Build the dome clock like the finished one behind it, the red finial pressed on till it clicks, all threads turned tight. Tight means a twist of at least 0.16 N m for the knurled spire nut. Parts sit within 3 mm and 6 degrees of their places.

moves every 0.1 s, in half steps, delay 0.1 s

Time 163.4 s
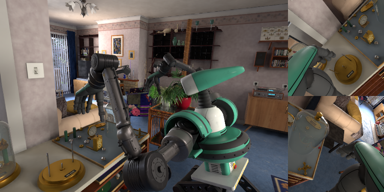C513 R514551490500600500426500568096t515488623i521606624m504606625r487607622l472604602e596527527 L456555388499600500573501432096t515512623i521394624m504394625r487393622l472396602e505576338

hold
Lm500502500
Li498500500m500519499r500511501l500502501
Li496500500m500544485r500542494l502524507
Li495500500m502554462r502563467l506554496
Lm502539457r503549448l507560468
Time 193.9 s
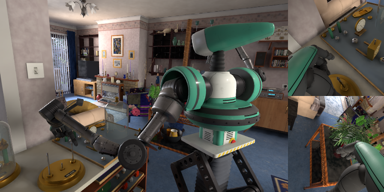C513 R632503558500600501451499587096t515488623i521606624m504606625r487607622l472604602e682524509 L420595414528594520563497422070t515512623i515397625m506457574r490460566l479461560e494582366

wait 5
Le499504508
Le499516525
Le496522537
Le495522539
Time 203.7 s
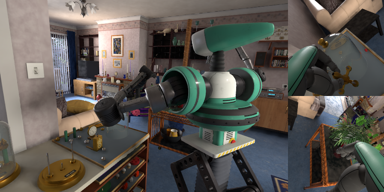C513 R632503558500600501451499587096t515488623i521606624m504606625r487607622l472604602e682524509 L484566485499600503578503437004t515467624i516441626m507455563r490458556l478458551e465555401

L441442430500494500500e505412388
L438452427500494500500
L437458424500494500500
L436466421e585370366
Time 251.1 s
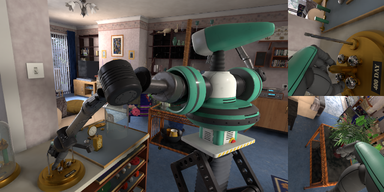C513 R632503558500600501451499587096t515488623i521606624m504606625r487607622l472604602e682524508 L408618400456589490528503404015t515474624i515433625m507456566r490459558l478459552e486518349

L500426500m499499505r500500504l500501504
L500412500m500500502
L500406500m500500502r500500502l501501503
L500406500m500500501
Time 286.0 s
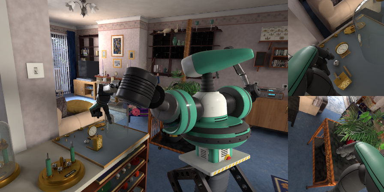C513 R631530559500600500451500587096t515488623i521606624m504606625r487607622l472604602e682552512 L448586452515597517576500435070t515512623i515397624m506457574r490460566l479461559e497524354

R500540500e500540504 L500540500e507552503
R501538498e499542504 L500538500e507554503
R501538498e499542504 L501538498e510554502
R501538498e499542504 L501538498e510556502
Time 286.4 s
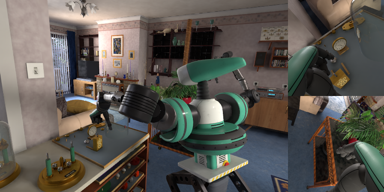C513 R631539559500600500451500587096t515488623i521606624m504606625r487607622l472604602e682561512 L448595452515597517576500435070t515512623i515396624m506457574r490460566l479461559e499535354

R503534497e498540506 L501534498e510558502
R501526496e493536512 L501524498e513560501
R501512496e494524510 L501512498e511548498
R501500496502500501500 L501502498502500501500e505524498
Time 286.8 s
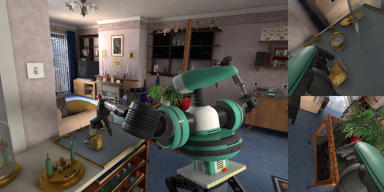C513 R631547559500600500451500587096t515488623i521606624m504606625r487607622l472604602e681570514 L448602452515597517576500435071t515512623i515396624m506457574r490460566l479461559e502548354

L501496498
hold
hold
hold
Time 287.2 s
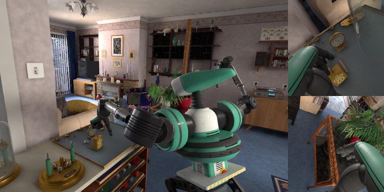C513 R632546558500600501451499587096t515488623i521606624m504606625r487607622l472604602e681570514 L449602452515597518576501435071t515512623i515396624m506457574r490460566l479461559e503551354

R499502502
hold
hold
hold
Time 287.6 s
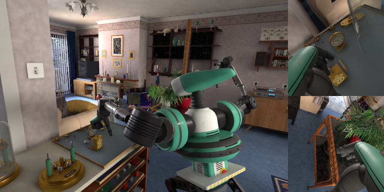C513 R632547558500600501451499587096t515488623i521606624m504606625r487607622l472604602e681570514 L448602452515597518576500435071t515512623i515396624m506457574r490460566l479461559e503551354

hold
hold
Le490522494
Le481544488
Le478552489
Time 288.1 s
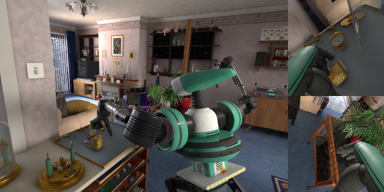C513 R632547558500600501451499587096t515488623i521606624m504606625r487607622l472604602e681570514 L449602452515597518576500435071t515512623i515396624m506457574r490460566l479461559e502553353

Le480552492
Le483540495
L500500500
hold
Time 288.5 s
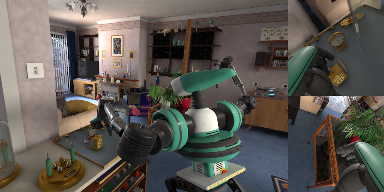C513 R632547558500600501451499587096t515488623i521606624m504606625r487607622l472604602e681570514 L448602452515597518576501435071t515512623i515396624m506457574r490460566l479461559e498563351

hold
hold
hold
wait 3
L485490500500490500500t500496501i500501500
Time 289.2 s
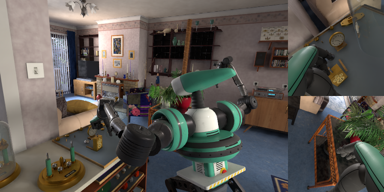C513 R632547558500600501451499587096t515488623i521606624m504606625r487607622l472604602e681570514 L448602452515597518576500435071t515512623i515396624m506457574r490460566l479461559e498564351

L468482500500480500500t500488501i500507501
L451490500497472501500t500485501i500511501
L439502502497468501500t500486495i500508500
L434510504499466502500t500487488i500505498
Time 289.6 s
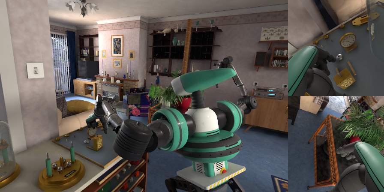C513 R632547558500600501451499587096t515488623i521606624m504606625r487607622l472604602e681570514 L440600452512598519585500448052t516498624i515407627m506457574r490460566l479461559e495561353

L434516504499464502500t500488484i500507490
L433518506497464501500t500490487i500510484
L434520509497464501500t500495493i501510484
L437522512497464501500t500497498i501509491
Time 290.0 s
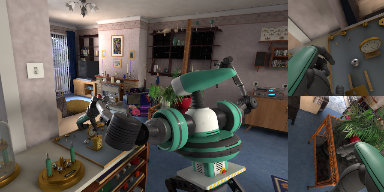C513 R632547558500600501451499587096t515488623i521606624m504606625r487607622l472604602e681570514 L425604453506598520596499472030t516483607i515420613m506457574r490460566l479461559e487557359

L438524516497464501500t501497500i501504497
L438524521499464502500i501503499
L441524524499464502500i500502499
L444524528497464501500i500501500
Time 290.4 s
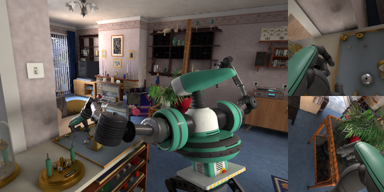C513 R632547558500600501451499587096t515488623i521606624m504606625r487607622l472604602e681570514 L411609457501598520600499499024t517480607i517426607m506457574r490460566l479461559e476560368

L445524530497464501500i500502500
L448526535497464501500t500497499i501504499m500500498r500500498l500499498
L451526539497464501500t499501500i500501500m500500501r500500501l500500501
L454528542497464501500t500501500i500499501m500500501r500500501l500500501
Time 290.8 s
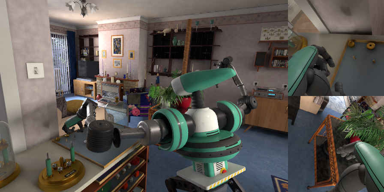C513 R632547558500600501451499587096t515488623i521606624m504606625r487607622l472604602e681570514 L399614463496598518597499526020t517478606i517429607m506457573r490460565l479461558e463574381

L455526543497464501500t500501500r500500501e472594605
L458524546498464499500e480564610
L461522549498464499500i500499500
L462522554497466501500
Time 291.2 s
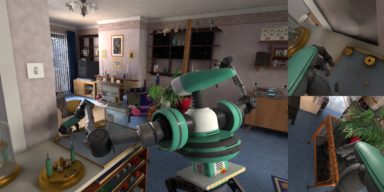C513 R632547558500600501451499587096t515488623i521606624m504606625r487607622l472604602e681570514 L389620472493599515586498551022t517479606i517428608m506457574r490460566l479461560e456594403

L462520554497466501500
L465520551497466501500
L468516548497470501500
L473510537497478501500
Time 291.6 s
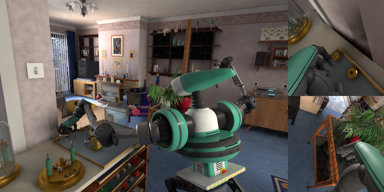C513 R632547558500600501451499587096t515488623i521606624m504606625r487607622l472604602e681570514 L381625483491599511570498572023t517479606i517427608m506457574r490460566l479461560e456597428

L482506525499484502500
L491500512
hold
L498496499499500502500
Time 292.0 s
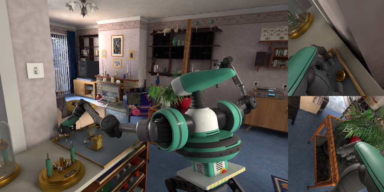C513 R632547558500600501451499587096t515488623i521606624m504606625r487607622l472604602e681570514 L378627488489599510562499578023t517479606i517427608m506457574r490460566l479461560e460592444

hold
hold
hold
hold
L498512499
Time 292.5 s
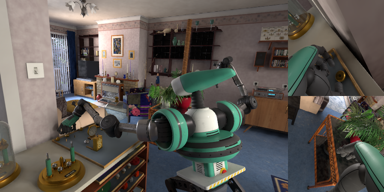C513 R632547558500600501451499587096t515488623i521606624m504606625r487607622l472604602e681571514 L377627488489599509562500578023t517479606i517427608m506457574r490460566l479461560e460592444

L496524499
L498528499502500501500
L498524499t500497500i500503500
L498518499t500495500i500505500
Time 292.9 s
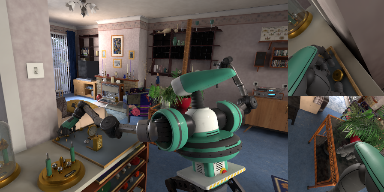C513 R632547558500600501451499587096t515488623i521606624m504606625r487607622l472604602e681571514 L377631488489599510562499578023t517479606i517427608m506457574r490460566l479461560e460593444

L500510500i500505500
Li501505500
L501502498i501505500
Lt501498500i501505500
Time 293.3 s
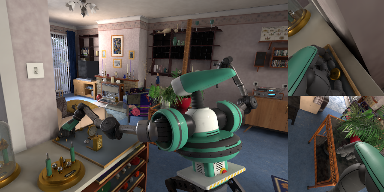C513 R632547558500600501451499587096t515488623i521606624m504606625r487607622l472604602e681570514 L377633487488599510562499578015t517475606i517432608m506457574r490460566l479461560e460594444

L500502500t500497500i500505500
Lt500496500i500505500
Lt500501500i500501500
Lt500498499i500503498m500500499r500500499l500500499
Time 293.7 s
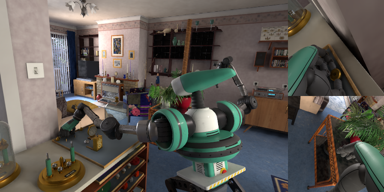C513 R632547558500600501451499587096t515488623i521606624m504606625r487607622l472604602e681570514 L377633487488599510562499578011t517473607i518437608m506457574r490460566l479461560e460595444

L502494501t500496498i501505497m500500497r500500497l501500497
L502482501t500494498i501506497
L500470500m500500497r500500497l501499497
L500464500t500495498i501507498m500500497r500500497
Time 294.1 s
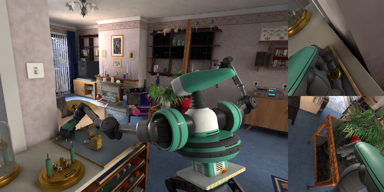C513 R632547558500600501451499587096t515488623i521606624m504606625r487607622l472604602e681571514 L377632487489599510562499578010t517471606i518437607m506456572r490460564l479461557e460594444

L500476500m500500497r500500497l500500498
L500492500m500500497r500500497l500500498
hold
Lm500500497r500499497l500499498
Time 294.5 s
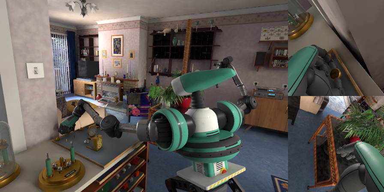C513 R632547558500600501451499587096t515488623i521606624m504606625r487607622l472604602e681570514 L377627487488599510562499578009t517471606i518437608m506456568r490460560l479460555e460592444

L501496496
L504482484500502500500m500500497r500499498l500499498
L509468471500504500500
L517460446500506500500
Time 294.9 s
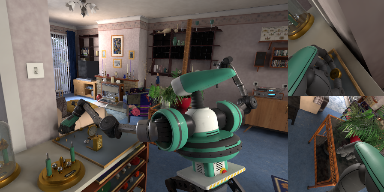C513 R632547558500600501451499587096t515488623i521606624m504606625r487607622l472604602e681571514 L377626486488599510563499578009t517471606i518437608m506456565r490459558l479459552e459593442

L524456423500508500500m500499499r499499499l500499499e477512394
L527456410500510500500e482502381
L529460404501510498500e491492380
L530464402499510497500m500499499r500499499e500480380
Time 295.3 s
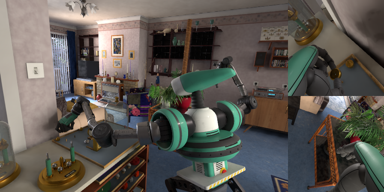C513 R632547558500600501451499587096t515488623i521606624m504606625r487607622l472604602e681570514 L382617472488599511567500574010t517471606i518437608m506456563r490458556l478458551e455595421

L530464402498510499500e509464379
L530466402500510500500e518436376
L528466401501510498500
L528468401501510498500
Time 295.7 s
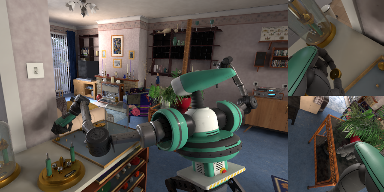C513 R632547558500600501451499587096t515488623i521606624m504606625r487607622l472604602e681570514 L389610451488599511573501569010t517471606i518437608m506455562r490457556l478458551e457587394

L530468402501510498500
L530470400499510497500
L529470398501510498500
L527474399501510498500
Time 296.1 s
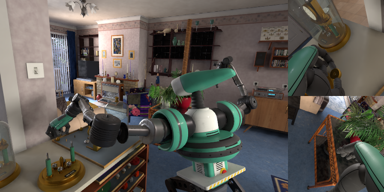C513 R632547558500600501451499587096t515488623i521606624m504606625r487607622l472604602e681571514 L396603430490599511578501563010t517471606i518437608m506455562r490457556l478458551e472562372

L525474398499510497500
L525474398498508499500
L524478400500508500500
L523482408500510500500e570506459
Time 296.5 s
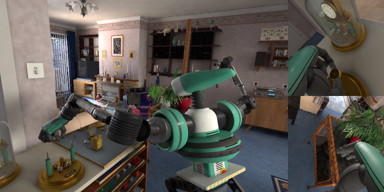C513 R632547558500600501451499587096t515488623i521606624m504606625r487607622l472604602e681571514 L402598408491599512582501557010t517471606i518437608m506455562r490457556l478458551e490554359

L521488420498508499500e553524463
L514496443498506499500e532536472
L508502464e516536481
L505504483e506522490
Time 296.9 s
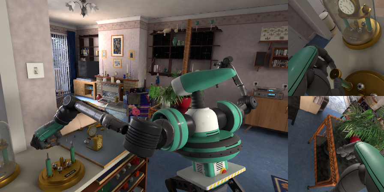C513 R632547558500600501451499587096t515488623i521606624m504606625r487607622l472604602e681570514 L406596391492599512585501552010t517471606i518437608m506455562r490457556l478458551e503558351

hold
hold
hold
L499506502
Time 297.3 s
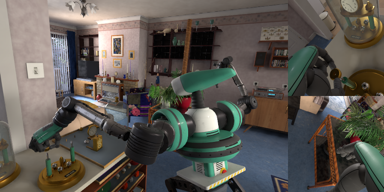C513 R632547558500600501451499587096t515488623i521606624m504606625r487607622l472604602e681570514 L407596388492599512586501552010t517471606i518437608m506455562r490457556l478458551e504561349

L501514503
L502514501
L500510500
L500510500
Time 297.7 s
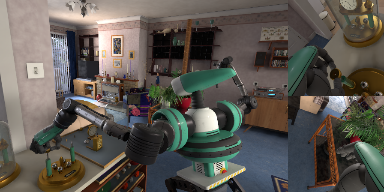C513 R632547558500600501451499587096t515488623i521606624m504606625r487607622l472604602e681570514 L407599389492599512585501552010t517471606i518437608m506455562r490457556l478458551e504561349

L500510500
hold
hold
L500500500
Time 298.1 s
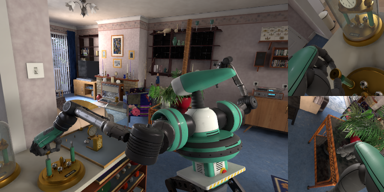C513 R632547558500600501451499587096t515488623i521606624m504606625r487607622l472604602e681570514 L407601389492599512585501552010t517471606i518437608m506455562r490457556l478458551e504561349

hold
L500502500
L500514500
L500526500
L500528500
